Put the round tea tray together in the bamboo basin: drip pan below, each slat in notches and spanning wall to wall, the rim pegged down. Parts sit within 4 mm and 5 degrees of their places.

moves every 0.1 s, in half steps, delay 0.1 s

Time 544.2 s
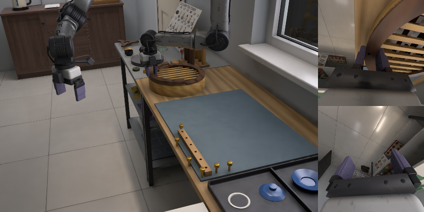C528 R417621503500600500584500446094e405568584 L484649616500600500596500530029e562596594

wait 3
L502502499
L502504499
L502508499
L502512499
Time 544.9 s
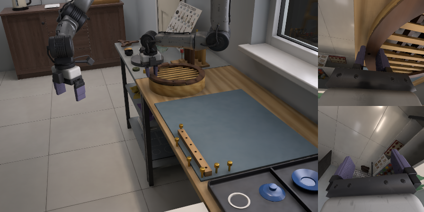C528 R417621503500600500584500446094e405568584 L484649616500600500596500529029e562596594

L502510499
L503508501
hold
L503502501500500500511
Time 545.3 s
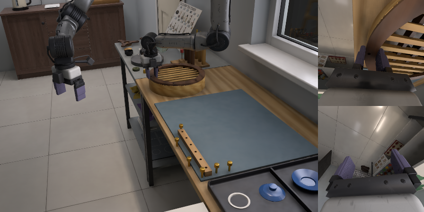C528 R417621503500600500584500446094e405568584 L484651616500600500596500529029e562596594

hold
hold
hold
hold
hold
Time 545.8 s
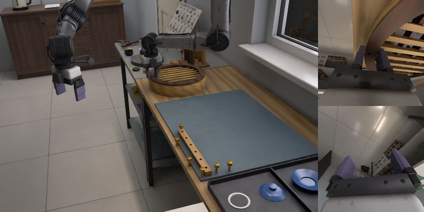C528 R417621503500600500584500446094e405568584 L484652616500600500596500529040e563596594

hold
hold
L500484496500502500500
L504468483500506500500
L513474452500516500500e518508458
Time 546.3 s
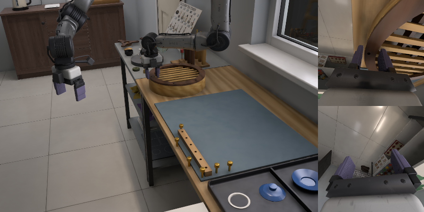C528 R417621503500600500584500446094e405568584 L485649615500600500596500528040e563596593

L524490419500526500500e526512425
L530500397500534500500
L532500392500536500500
L531500395500536500500
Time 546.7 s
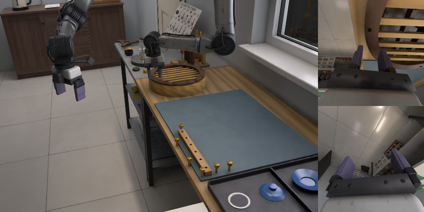C528 R417621503500600500584500446094e405568584 L490647598500600500600500508040e570598576

L531498395500536500500e531494401
L531500395500536500500e531488399
L530500393500536500500e530482404
L531500395499536498500e530478408
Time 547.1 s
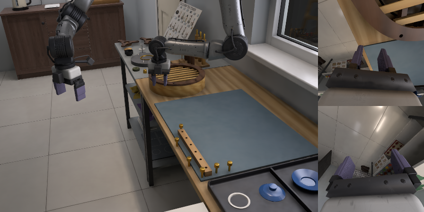C528 R417621503500600500584500446094e405568584 L497647576500600500598500482040e577596555

L531498395500536500500e530472408
L531498395500536500500e531466412
L531498395500534500500e531460416
L532500397500534500500e529456422
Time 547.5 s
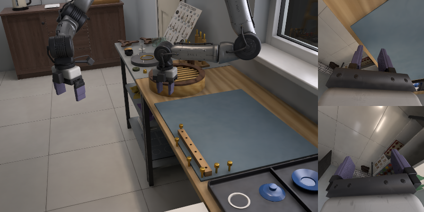C528 R417621503500600500584500446094e405568584 L503646554500600500590500456040e584589536

L532500397500536500500
L533500394500536500500
L531498395500536500500
L532498397500536500500
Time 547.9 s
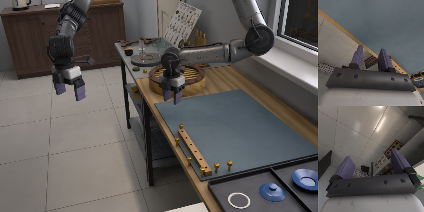C528 R417621503500600500584500446094e405568584 L510646531500600500575500434040e590579522

L531498399500534500500
L526498414500528500500
L519498434498522501500
L511500459498514501500
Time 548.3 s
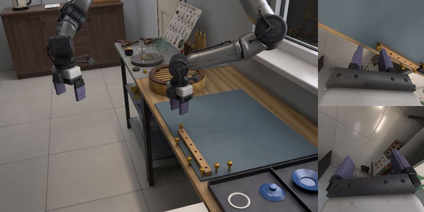C528 R417621503500600500584500446094e405568584 L516646512500600500558500419040e593571513

L506502478499508498500
L503500492
hold
L501500502500500500500
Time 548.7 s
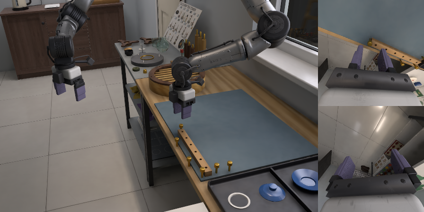C528 R417621503500600500584500446094e405568584 L518646507500600500554500416040e593569512

hold
hold
L500500500
L500500500500502500500
L500504500500506500500
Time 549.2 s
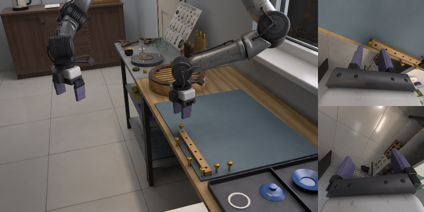C528 R417621503500600500584500446094e405568584 L518646508500600500553500415040e593569512

L497508499500514500500
L496512500500524500500
L494516500500530500500
L496530501500528500500
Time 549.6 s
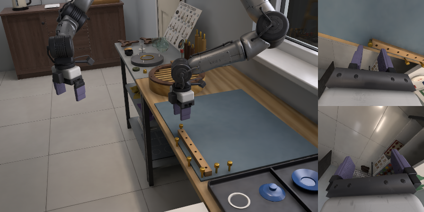C528 R417621503500600500584500446094e405568584 L517649507500600500539500408040e592570511

L498544501500522500500
L498546501
L498540501
L500524500
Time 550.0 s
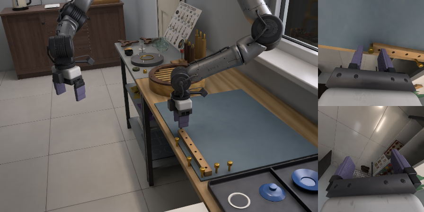C528 R417621503500600500584500446094e405568584 L516658508500600500530500405040e588573513

hold
hold
L500498500500500500460
hold
L500500500
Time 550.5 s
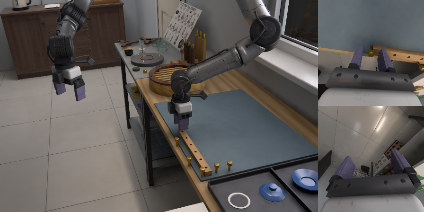C528 R417621503500600500584500446094e405568584 L517658508500600500530500405040e588573513

hold
hold
hold
hold
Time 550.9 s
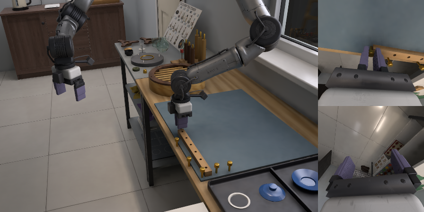C528 R417621503500600500584500446094e405568584 L517659508500600500530500405015e588573513

hold
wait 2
L506486510500502500500e510490494
L517476526e524484495
L538478552500504500500
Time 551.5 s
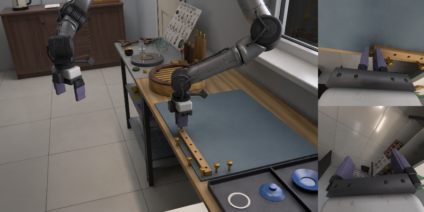C528 R416621503500600500584500446094e405568584 L518656510500600500530500404014e590572512

L553486578500508500500
L556488596500510500500
L548484604500508500500
L532478606502510499500
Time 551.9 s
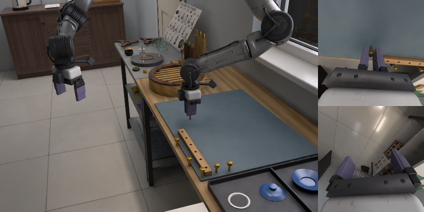C528 R417621503500600500584500446094e405568584 L529653529500600499524499403014e601570518

L515474608502510499500
L494472608500510500500
L479468608500512500500
L470466607500512500500
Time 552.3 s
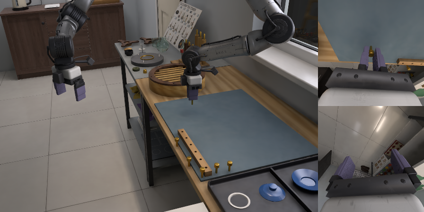C528 R417621503500600500584500446094e405568584 L529646552500600500516500401014e602574525

L466466604500512500500e462546539
L464468603500512500500
L461470602500512500500
L461474606502512499500
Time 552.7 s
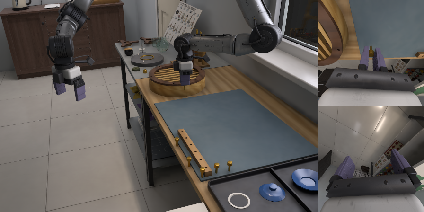C528 R417621503500600500584500446094e405568584 L521639573500600500507500400014e593585535

L462478608502512499500
L463486607500512500500
L463492607500512500500e436540571
L462496610500512500500e435534574
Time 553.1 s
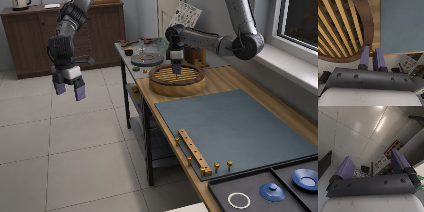C528 R417621503500600500584500446094e405568584 L513636597500600500498500400014e580594550

L462498608500510500500e436528577
L462498608502510499500
L462498608502512499500
L462498608500514500500
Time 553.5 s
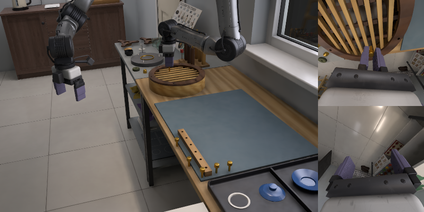C528 R417621503500600500584500446094e405568584 L504636620501600500490500400014e566599567

L462498608501512502500
L463498607501512502500
L464500603500512500500e440490576
L470508585502510499500
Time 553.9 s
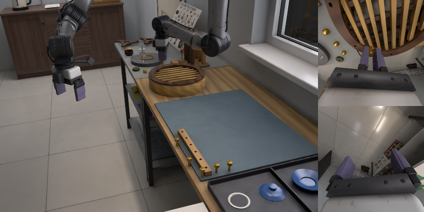C528 R417621503500600500584500446094e405568584 L496636642500600499481499402014e554599585

L477516561502506499500
L491520532
L500518511
L502510499
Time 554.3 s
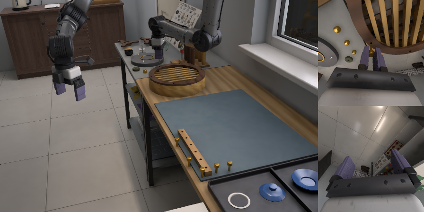C528 R417621503500600500584500446094e405568584 L493639651500600500478500402014e549597591

hold
hold
hold
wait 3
L498504501
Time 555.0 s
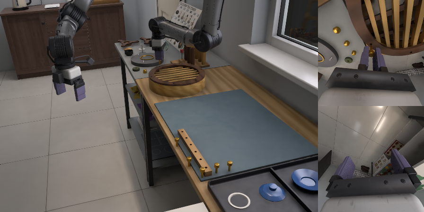C528 R417621503500600500584500446094e405568584 L493640651500600500478500402014e549597591

L496508501
L496514501
L497518499
L497520499
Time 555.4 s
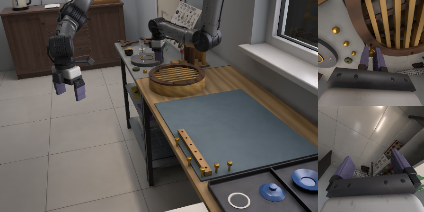C528 R417621503500600500584500446094e405568584 L493642651500600500478500402014e549597591

L497520499
L498520501
L500520500
L500520500
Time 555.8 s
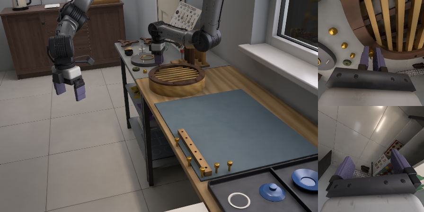C528 R417621503500600500584500446094e405568584 L493646651501600500478500402014e548597591

L500518500
L500512500
L500508500
L500504500
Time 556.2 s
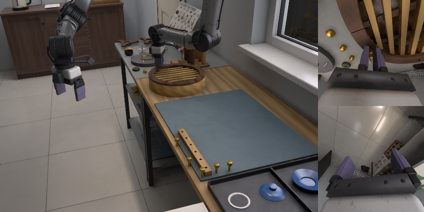C528 R417621503500600500584500446094e405568584 L493649651500600500478500402014e548597591

L500504500
hold
hold
L500504500500500500514
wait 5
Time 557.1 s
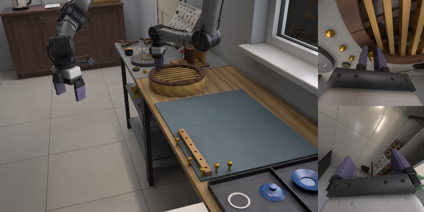C528 R417621503500600500584500446094e405568584 L493650651500600500478500402028e548597591

hold
hold
L500478500
L501460493
L504464457500498500500e514510464
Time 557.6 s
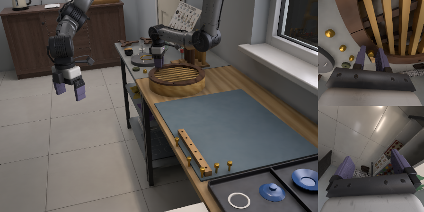C528 R417621503500600500584500446094e405568584 L492647651500600500478500402028e549597591

L509482416500494500500e525514434
L512496390500490500500e536514419
L514500384500488500500e540508417
L513502387498490501500e540504417
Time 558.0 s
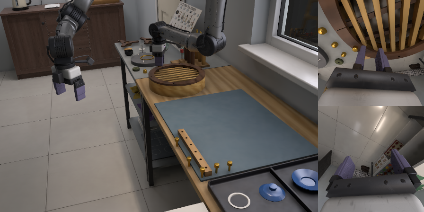C528 R417621503500600500584500446094e405568584 L495643633500600501483501401028e556600576

L512502385498490501500e538500418
L511502383500490500500
L514500384500488500512
L515500386499490498500
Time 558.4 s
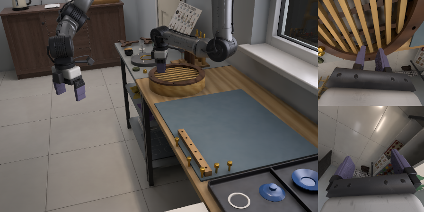C528 R417621503500600500584500446094e405569584 L497643609500600501491501400028e565599558

L513502387499490498500
L512502385498490501500
L512500385498490501500e536474428
L515500386500488500500e534470428
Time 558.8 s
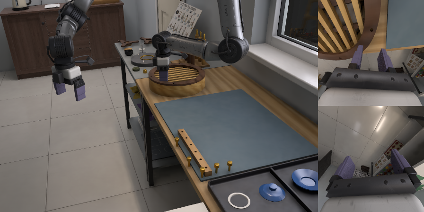C528 R417621503500600500584500446094e405568584 L501643585500600500498500400040e573594543

L512500385500488500500
L513502387500490500500
L513500387500490500500
L512500385500490500500
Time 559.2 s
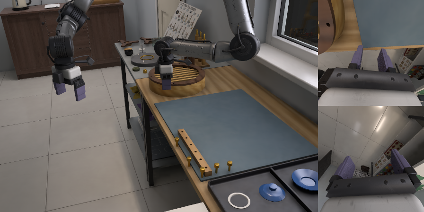C528 R417621503500600500584500446094e405568584 L503643561500600501507501400040e580587530

L512500385498490501500
L513502387498490501500
L515502386500490500500
L514500384500490500500
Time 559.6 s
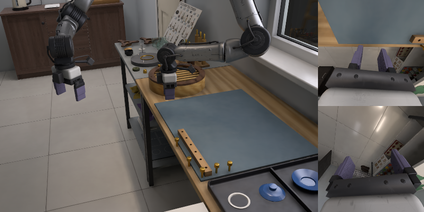C528 R417621503500600500584500446094e405568584 L506644536500600500514500401040e586580520

L514500384500488500500
L513500387500488500500
L512500385500490500500
L513500387500490500500e498470464
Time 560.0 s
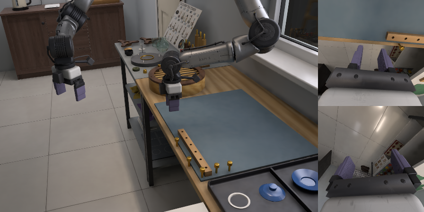C528 R417621503500600500584500446094e405568584 L509644512500600501522501402040e588573513

L512500390498490501500
L510506408498492501500
L509514432499494498500
L505518464
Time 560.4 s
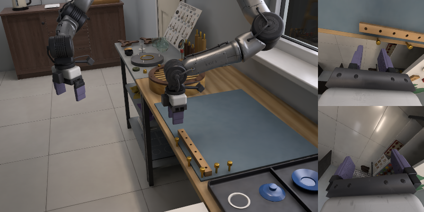C528 R417621503500600500584500446094e405568584 L512645490500600500528500404040e586570508

L501516487500498500500
L500510500
hold
L500500500
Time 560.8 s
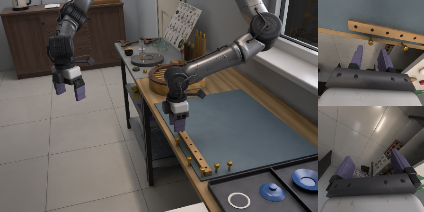C528 R417621503500600500584500446094e405568584 L512647487500600500529500404040e585570508

hold
hold
L498516501
L498532501500498500500
L496546501
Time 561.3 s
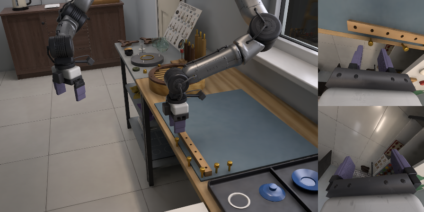C528 R417621503500600500584500446094e405568584 L512651487500600501530501405040e584572509

L498550501
L498544501
L500534500
L500518500
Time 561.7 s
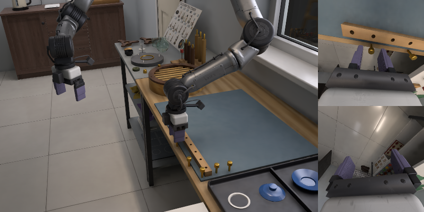C528 R417621503500600500584500446094e405568584 L512660487500600501530500405040e580575511

hold
L502500499
L502500499500500500460
hold
L500500500
hold
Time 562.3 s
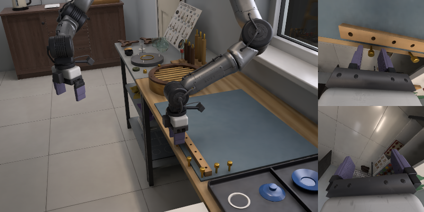C528 R417621503500600500584500446094e405568584 L512661487500600500530500405040e580575511

hold
hold
hold
hold
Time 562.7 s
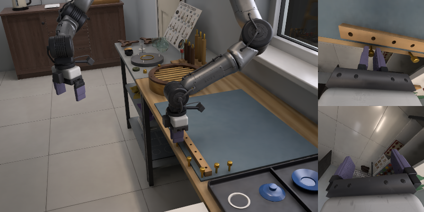C528 R417621503500600500584500446094e405568584 L512661487500600500530500405014e580575511

hold
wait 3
L500480500
L502458506
L518446523500504500500
